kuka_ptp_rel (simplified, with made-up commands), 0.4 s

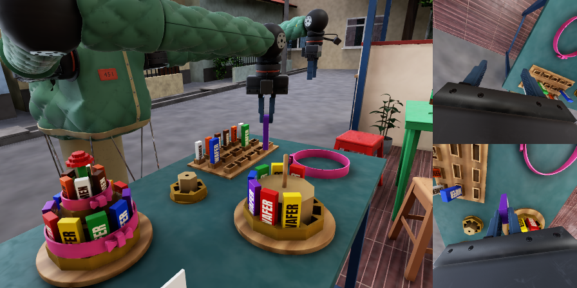R joints 99 22 -97 100 -83 84 -35, 736 69 195, 0 0 -100, 93 38 0, 15. L joints 97 73 -87 103 -86 99 -143, 716 540 267, 0 0 -100, 12 -99 0, 74. Torso joints 630. Base. Camera 1057 -617 391, -56 76 -34, 81 58 -4

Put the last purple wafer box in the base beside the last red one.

R: PTP_REL {A1 -0.11, A2 1.69, A3 1.23, A4 -8.30, A5 0.41, A6 2.41, A7 -19.33}
R: GRIP(9.6)
L: PTP_REL {A1 0.00, A2 0.05, A3 0.00, A4 0.02, A5 0.01, A6 -0.02, A7 -0.03}
